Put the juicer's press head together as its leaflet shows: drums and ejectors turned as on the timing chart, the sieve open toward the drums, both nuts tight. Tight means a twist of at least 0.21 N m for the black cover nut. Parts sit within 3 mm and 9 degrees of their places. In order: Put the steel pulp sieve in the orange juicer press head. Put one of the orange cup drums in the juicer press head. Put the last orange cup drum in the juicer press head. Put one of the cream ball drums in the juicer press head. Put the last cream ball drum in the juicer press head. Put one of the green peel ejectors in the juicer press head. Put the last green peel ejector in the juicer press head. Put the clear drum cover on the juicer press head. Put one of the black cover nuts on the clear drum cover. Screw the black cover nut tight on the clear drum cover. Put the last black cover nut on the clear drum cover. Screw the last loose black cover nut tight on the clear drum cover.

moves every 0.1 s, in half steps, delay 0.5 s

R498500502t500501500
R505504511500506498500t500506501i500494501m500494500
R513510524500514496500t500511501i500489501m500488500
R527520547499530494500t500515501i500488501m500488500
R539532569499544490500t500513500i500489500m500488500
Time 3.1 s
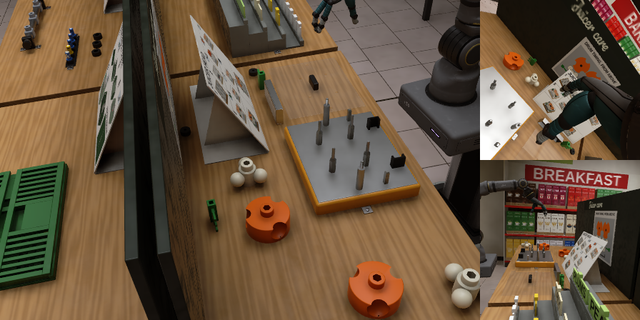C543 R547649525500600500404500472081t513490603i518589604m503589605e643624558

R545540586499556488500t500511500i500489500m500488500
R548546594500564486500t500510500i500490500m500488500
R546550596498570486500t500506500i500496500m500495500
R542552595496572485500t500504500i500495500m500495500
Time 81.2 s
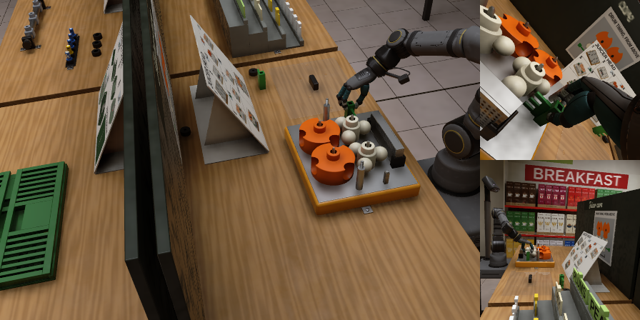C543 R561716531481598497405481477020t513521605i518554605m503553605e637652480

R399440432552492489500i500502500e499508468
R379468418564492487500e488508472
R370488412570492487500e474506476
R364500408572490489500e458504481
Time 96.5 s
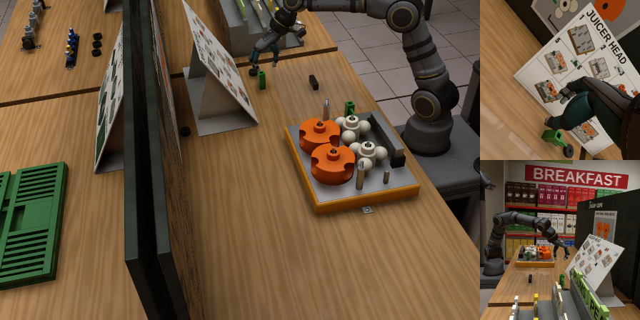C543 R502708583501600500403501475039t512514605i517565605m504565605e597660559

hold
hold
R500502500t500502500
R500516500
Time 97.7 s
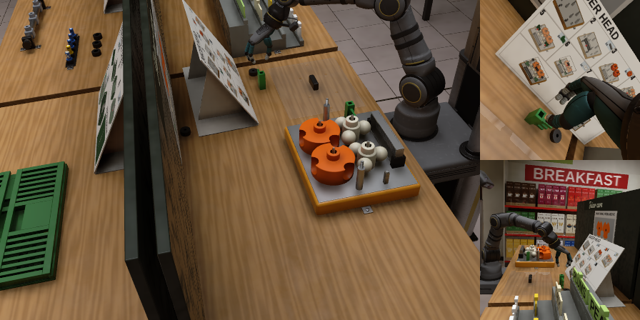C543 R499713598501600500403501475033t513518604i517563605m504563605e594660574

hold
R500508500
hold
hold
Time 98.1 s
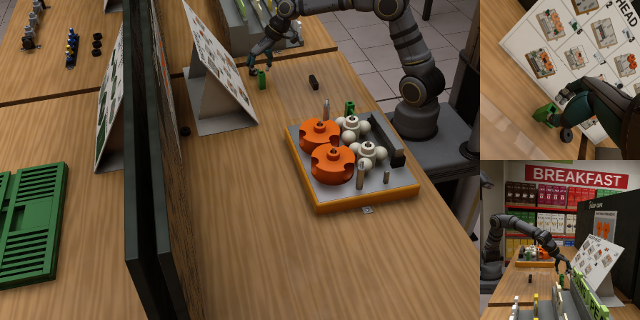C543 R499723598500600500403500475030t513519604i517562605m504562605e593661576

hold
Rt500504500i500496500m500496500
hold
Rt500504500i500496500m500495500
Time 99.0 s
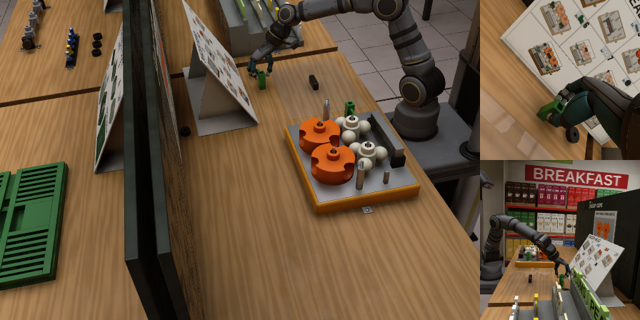C543 R499727598500600500403500475025t513521604i517559605m504559605e593661577

Rt500504499i500498499m500500499
Rt501510498i500496499m500499499
Rt501513497i500494498m500497499
Rm500496499
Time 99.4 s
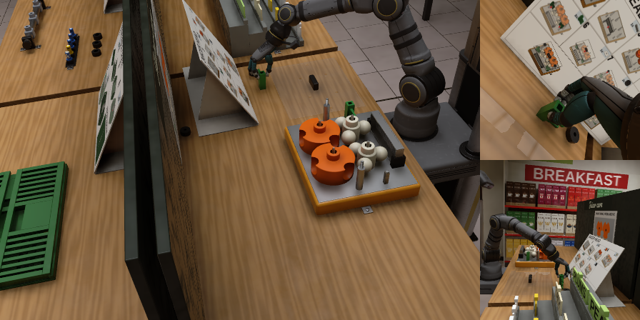C543 R499727598500600500403500475019t513523604i517555605m504554605e593661577

Ri500492498m500494498
Re494498488
Re488496480
hold
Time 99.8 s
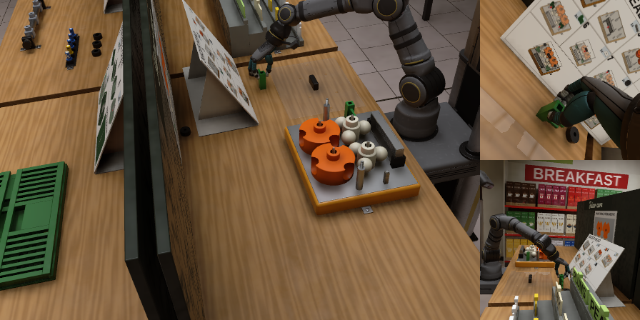C543 R499727598500600500403500475017t513524604i518554605m504554605e593661577

Re488496478
hold
R498496500
R500492500
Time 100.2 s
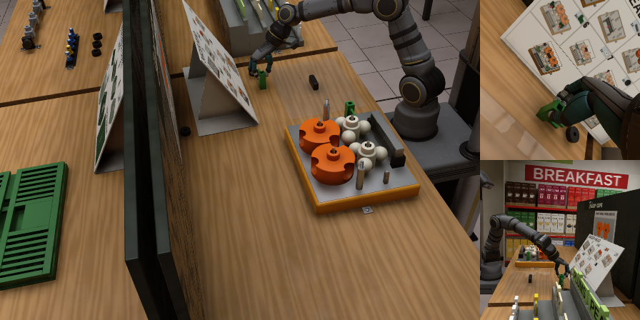C543 R499727598500600500403500475016t513525604i518554605m503554605e593661576

R500482500
R500464500
R498438500
R498404500
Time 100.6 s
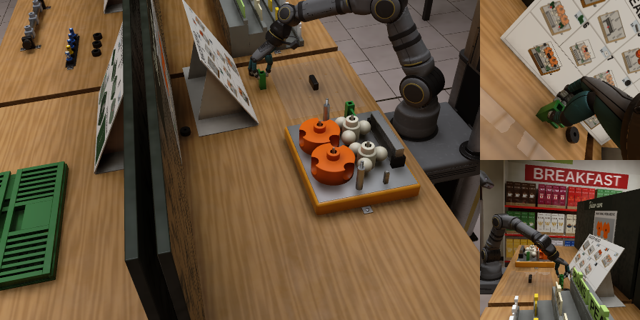C543 R499727598500600500403500475016t513524604i518553605m503553605e591661573

R498376500
R500358500
R502350496
R508350486
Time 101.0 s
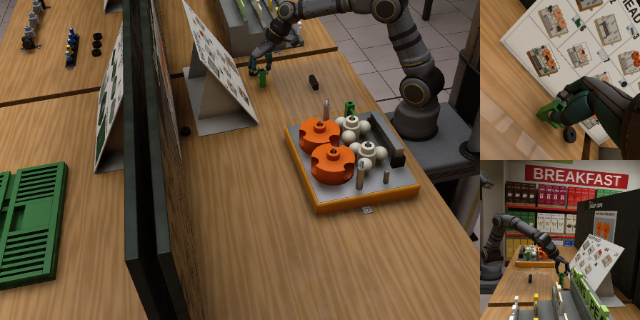C543 R499724598500600500403500475016t513524604i518553605m503553605e591660572

R520368464
R539404429
R557444397500502500500
R568474375
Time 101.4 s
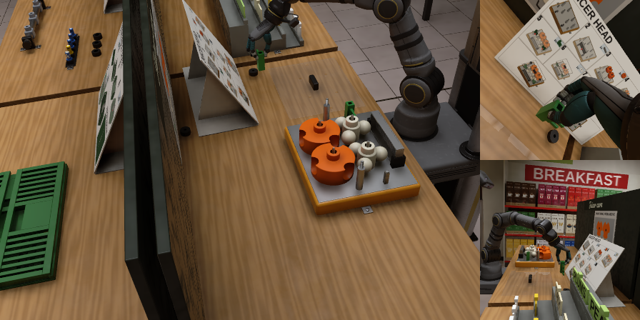C543 R499705598500600500403500475016t513524604i518553605m503553605e592659570

R574492367
R576500365500502498500
R576504363
R576506363498502498500
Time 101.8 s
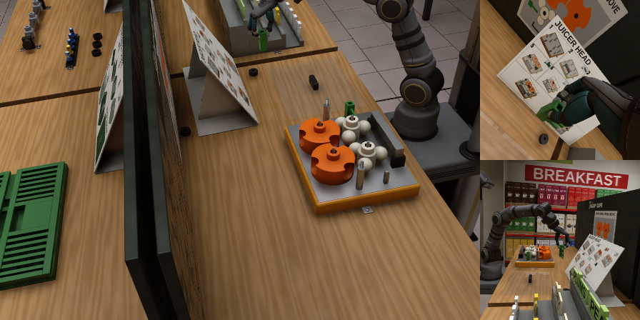C543 R502686592500600500403500475016t513524604i518553605m503553605e594658568

R576506363
R576506365
R574504365500502498500e589520443
R574504365e585526445
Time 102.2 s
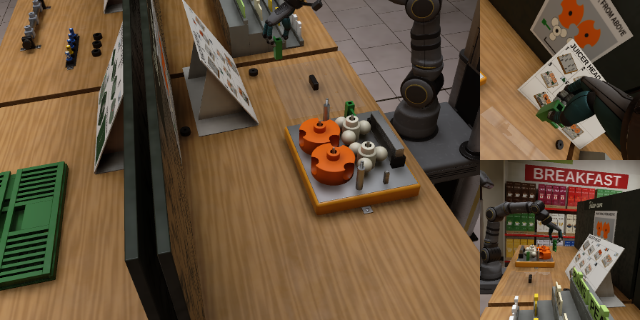C543 R514684571499600500403499476016t513524604i518553605m503553605e609652555

R574506365e581528455
R574506365500502500500e576528473
R574506365e570524497
R576504365e560522509
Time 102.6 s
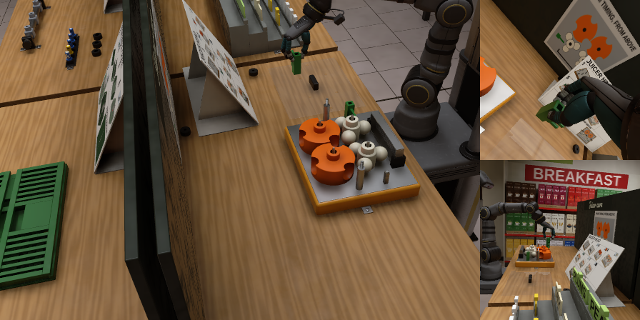C543 R526685550499600499403499477016t513524604i518553605m503553605e625652545

R576504365498502498500e550518513
R576504365e538516513
R574504365e526510510
R574504365500502500500e514506510
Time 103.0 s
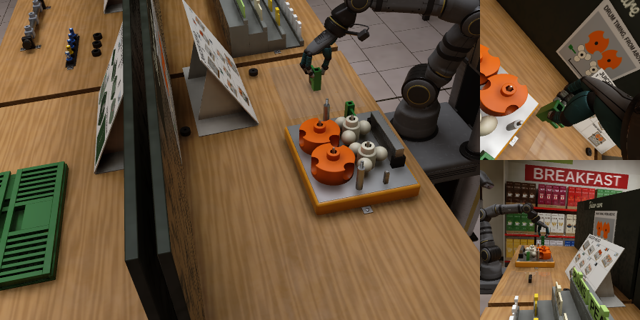C543 R538686529500600500402499478016t513524604i518553605m503553605e637656538

R574504363e500498512
R576504363e492494504
R574506365498502500500t500512497m501496499e478490500
R574510365e468486494
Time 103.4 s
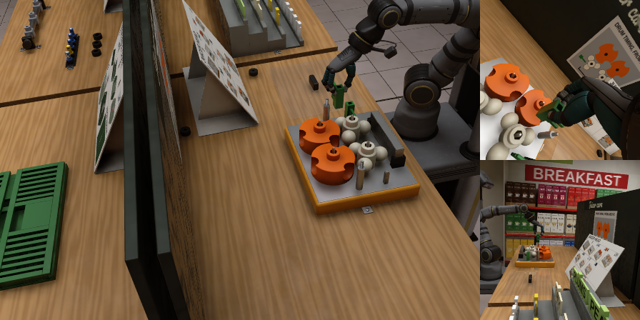C543 R550687507500600500402500479016t513524604i518553605m503553605e646659539

R568530379e464486490
R553560405e476492488
R535582436e486496492
R518584464e496500494
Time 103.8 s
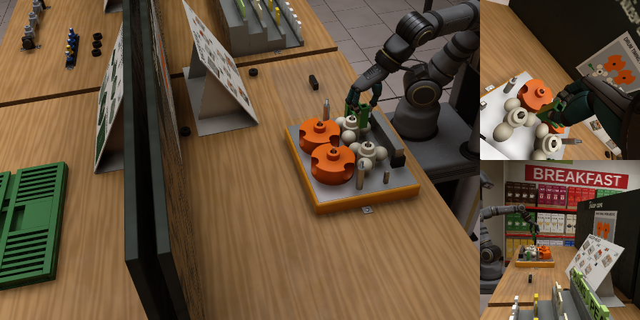C543 R562687486500600500402500480016t513524604i518553605m503553605e647659540

R508566484e500500498
R502540496
hold
hold
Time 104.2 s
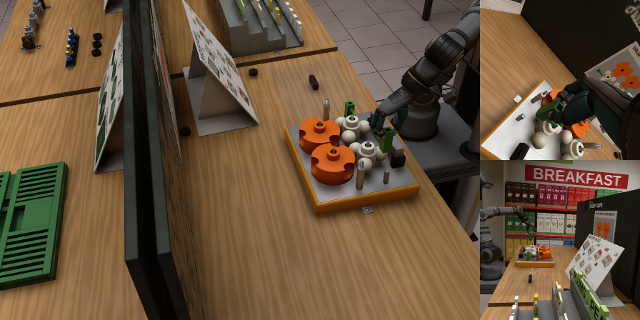C543 R572693468500600500402500481017t512525604i518553605m504554606e643658539

hold
hold
hold
hold
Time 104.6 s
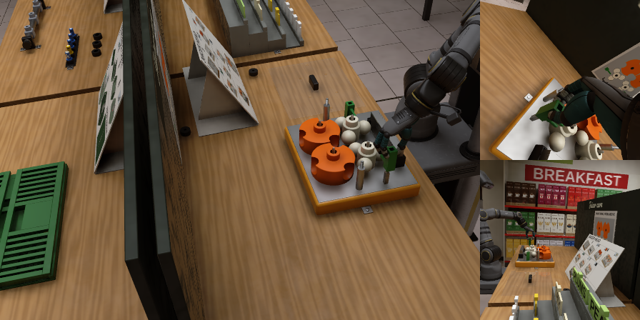C543 R574703465500600499402500481017t512525604i518553605m504554606e642658538

hold
R496498504t502511497m500495498
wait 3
R496504502502502500500
R496506500504502498500
R496506500
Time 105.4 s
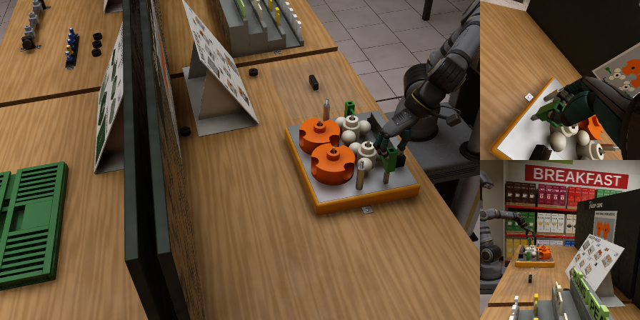C543 R574704465500600499402500481017t512525604i518553605m504554606e642658538

R498504500504500498500
R498508502
R498516502e492496504
R498526502e490494506
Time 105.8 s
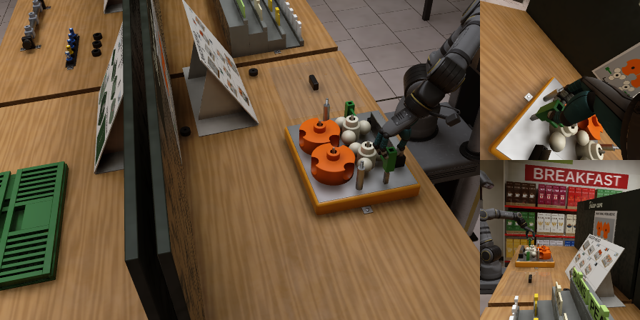C543 R573704465500600499402500481017t513524605i518553605m504554605e642658538

R498532502e488494508
R498538502e492496504
R498540502
R498540502
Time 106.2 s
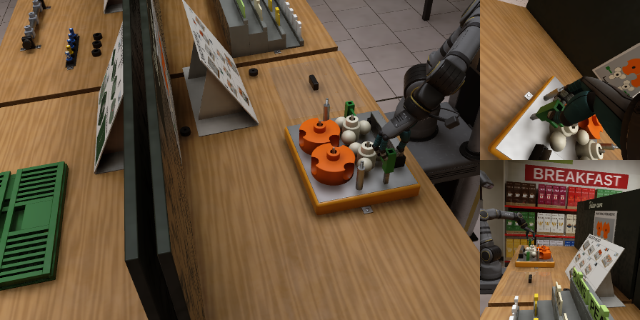C543 R573705465500600502402501482017t513524605i518553605m504554605e642658537

R498538502
R498526502
R498516502
hold
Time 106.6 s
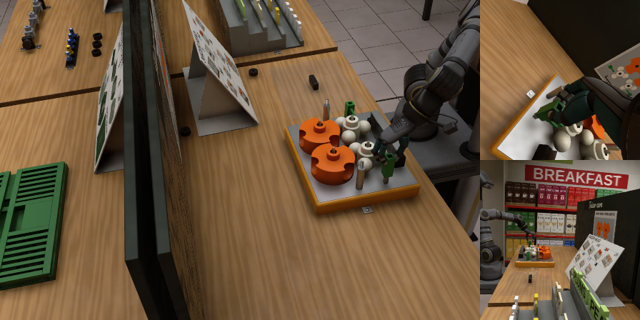C543 R573709465501600502402501482017t513524605i518553605m504554605e640657538

hold
hold
hold
Re478490512
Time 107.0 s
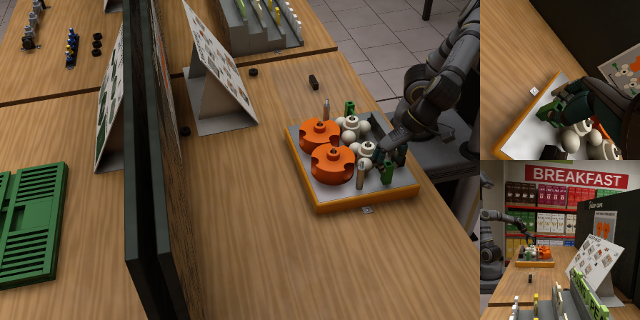C543 R573715465501600502402501482017t513524605i518553605m504554605e640657537

Re454480525
Re434474533
R498500502e424476535
Re426480531
R498500500e432486525
Re444490519
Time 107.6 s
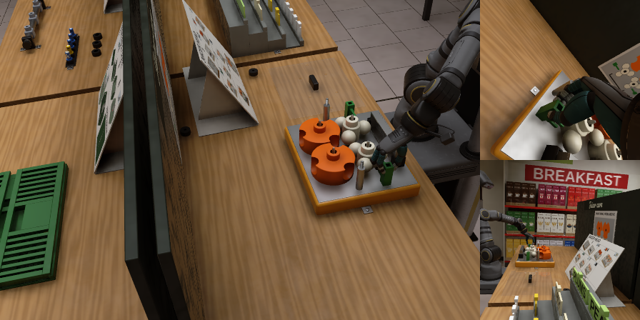C543 R573716465501600502402501482016t513524605i518553605m504554605e639657537

Re456494513
Re468496510
hold
Re482498506
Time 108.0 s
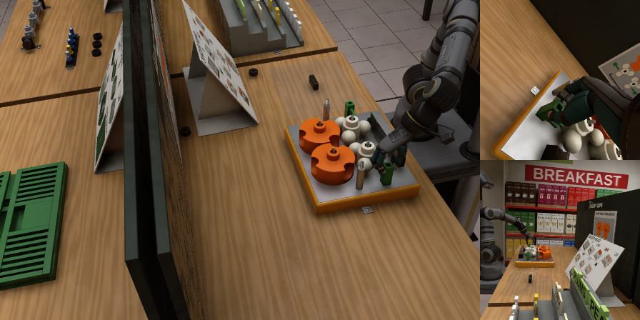C543 R573716465501600502402501482017t513524605i518553605m504554605e629653542

hold
Re484500504
hold
hold
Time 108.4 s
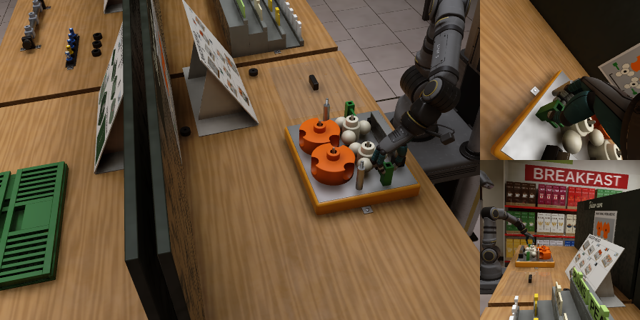C543 R573716465501600502402501482017t513524605i518553605m504554605e621652545

Rt500506498i499496499m500498499
R498498502t500499500i500499500m500499500
Ri500501500m500501500
R498492502t500499500i500502500m500502500
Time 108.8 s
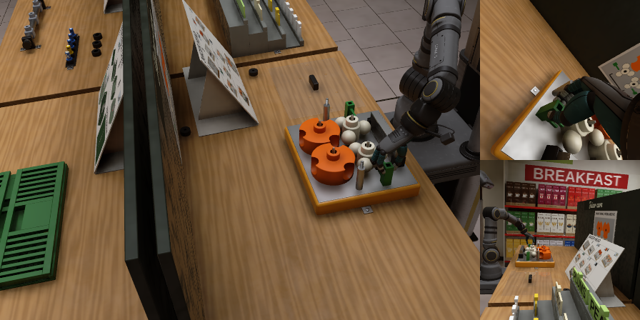C543 R573716465501600502402501482017t513524605i518553605m504554605e619651546

R498476502t500499500i500503500m500503500e498500506
R498456504t500498500i500503500m500503500e500498510
R500424510500502500500t500492500i500508500m500508500
R498404526500504500500t500487500i500513500m500513500
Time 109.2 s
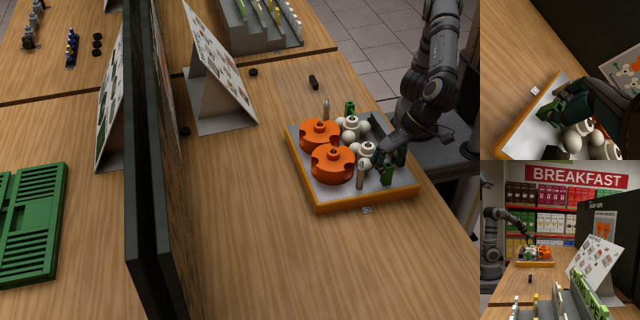C543 R573716465501600502402501482018t513523605i518554605m504554605e618652546

R497412562502512500500t500484500i500516500m499516500
R497438598506518500500t500482500i500517500m499518500
R498470628508524500500t500483500i500515500m499516500
R498492642508528498500i500511500
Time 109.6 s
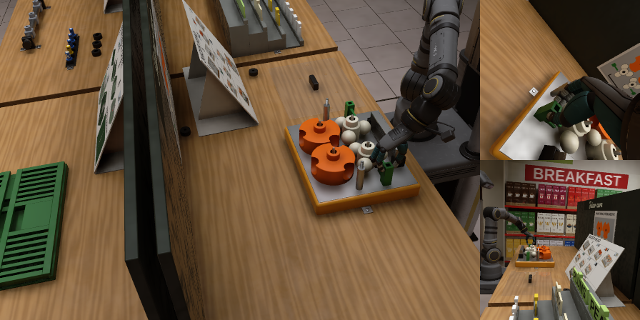C543 R573713465501600502402501482022t513522605i518557605m504557605e618651546

R498506650508530498500
R498512652508532498500e559528579
R494514654510534498500e557532575
R492516652510534498500
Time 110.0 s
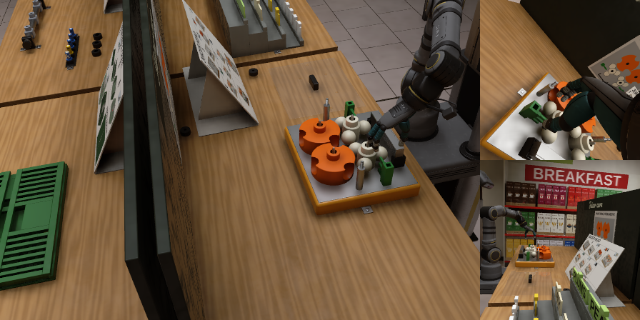C543 R573700472500600503401501486056t513505605i518574606m504574606e622651552

R486516652510538498500e545536561
R482516652510542498500e527534562
R474516652510546496500e507530562
R468516650510548496500e497526556
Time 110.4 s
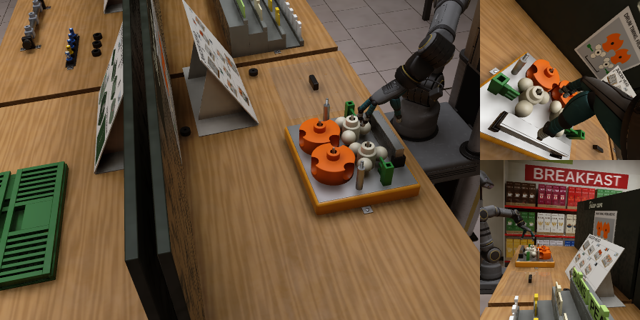C543 R572700494501600506400501501078t513494605i518585606m503584606e632654565

R462516650510552496500e495520544
R456516647510556496500e498512526
R450516645508560496500e500500502
R444518643508562494500e498486478
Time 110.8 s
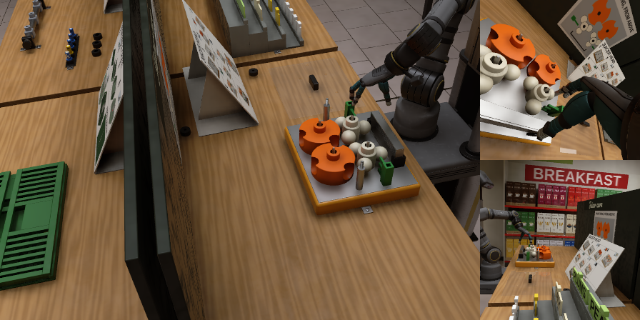C543 R571702518504599510402502521078t513494605i518585606m503584606e639660576

R440516643508566494500e489474458
R436516641510568494500e471462442
R432514641510570494500e451456431
R430516641510570496500
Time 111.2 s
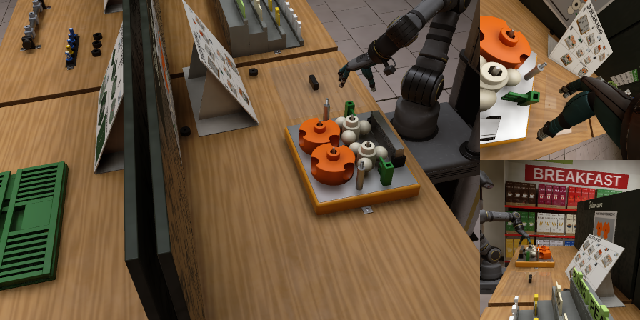C543 R566704541509599512411503546078t513494605i518585606m503584606e639663583

R430520641508570496500
R434530635508568496500
R444554613508556496500
R459578585508540498500
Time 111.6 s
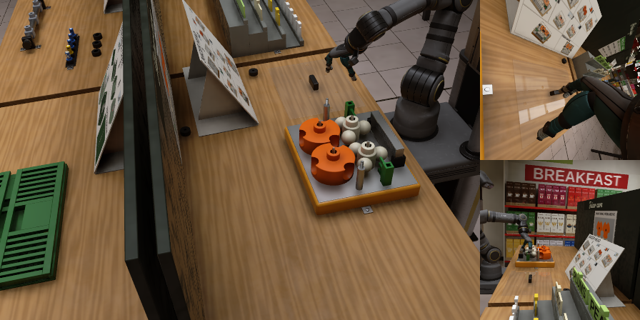C543 R557707562517598510432504573078t513494605i518585606m503584606e637660579

R475582554506524500500
R488574530
R494550514
R496528504502502502500
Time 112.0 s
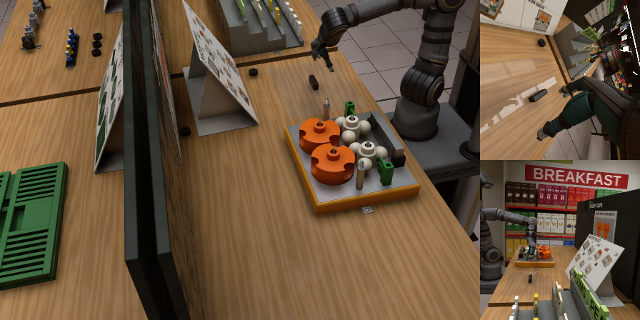C543 R547710583524597506463504593078t513494605i518585606m503584606e625653566

R498510502
hold
hold
R500512500t499502500m500498500
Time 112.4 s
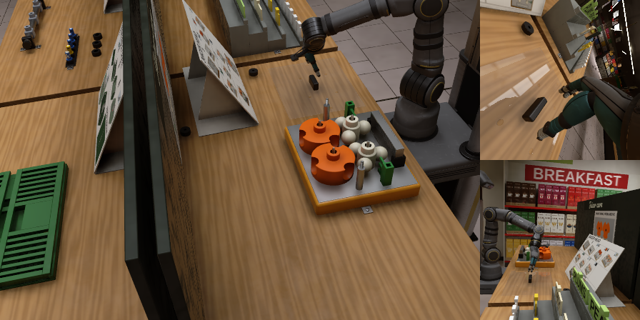C543 R542721593526596504480501598078t513494605i518585606m503584606e611652555

R500524500t499504500i500498500m500497500
R500538498
R500546498i500498500
R498544498t500502500i500501500
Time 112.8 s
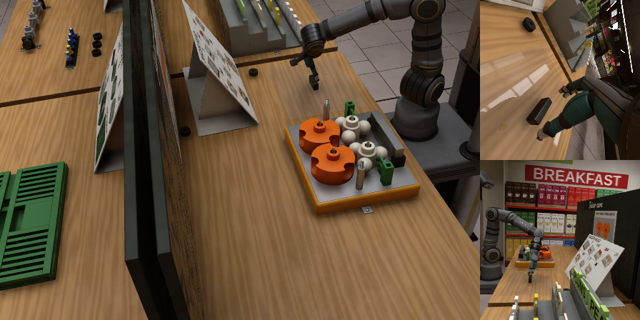C543 R542724594526597505481500598078t513494605i518585606m503584606e610652554

R500538500t500506501i500497501m500498500
R500526500t501500500i500501500m500501500
Rt500504500i500498500m500499499
Rt500507501i500496501m500498500
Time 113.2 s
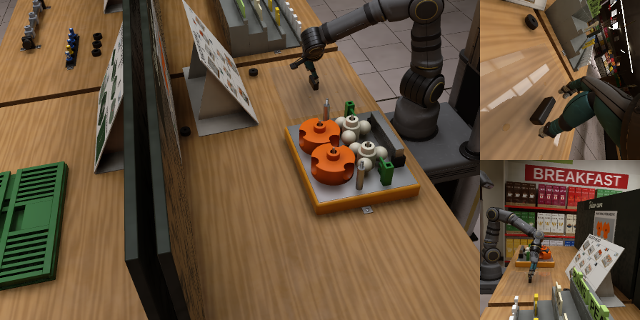C543 R542728594525597505481500598072t512498605i518582606m503581606e609652553

Rt500511501i500493501m500496500
Rt500495499i500501499m500501500
Rt500491499i500505498
Rt500490498i500505498
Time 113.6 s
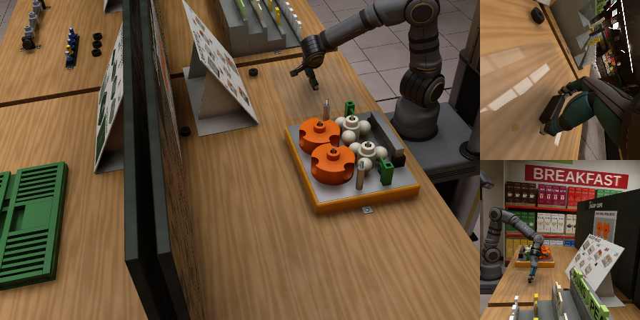C543 R542734594526597505481500598068t513500605i518582606m503581606e606652551

Rt500495499i500501499
Rt500499500i500499500
hold
hold
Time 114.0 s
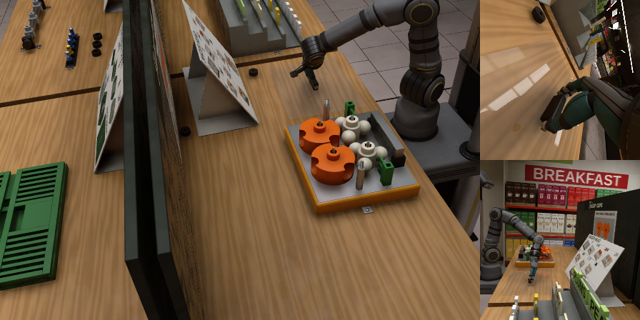C543 R542734594525597505481500598063t513504605i518579606m503579605e605652551

R500500500
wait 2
Rt500504500i500495500m500495500
hold
R498500500i500495500m500495500
Rt500503500i500495500m500499500
Rt500504500i499500500
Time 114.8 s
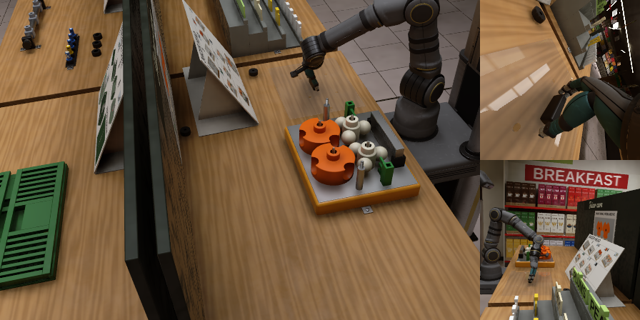C543 R542734594525597505481500598071t513498605i518581605m503581605e605652551

Ri500501500
Rt500503500i500501500
Rt500503500
Rt500503500
Rt500503500
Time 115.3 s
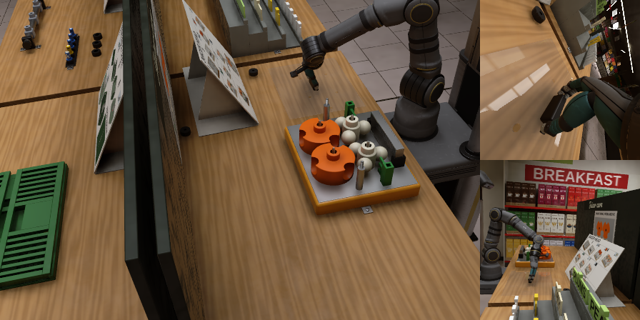C543 R542734594525597505481500598062t513502605i518576605m503577605e605652551

Ri500497500m500498500
Rt500511500i500491501m500495500
R500496500t501519498i500486500m500492499
R500492500t501521497i500485500m500492499
R500480500t501522496i500485499m500491499
R498462500
R498434500t501521497i499485499
R498404502
R498376502
R498358502
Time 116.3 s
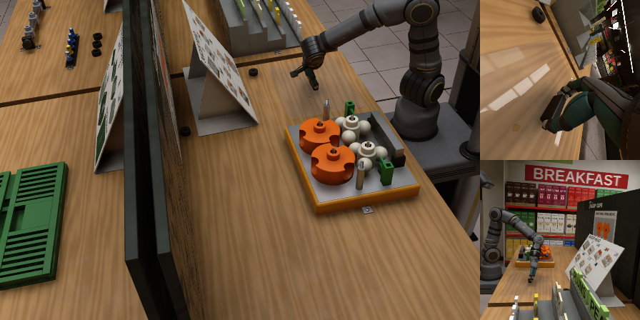C543 R542734594525597505481500598055t513508605i518575606m503576605e606652551

R498354492500496500500
R494358474500486500500
R491382444500470498500e532502528
R485418410500452498500
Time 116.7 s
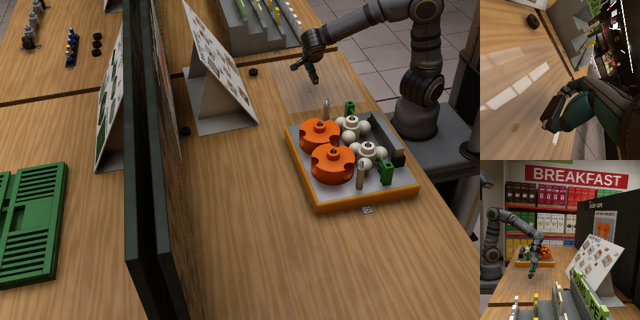C543 R542726593525597505481500598055t513507605i518574605m503575605e609652554

R482456382500438498500
R478480368500430500500
R480492364500428500500
R484496368500426500500t499522497
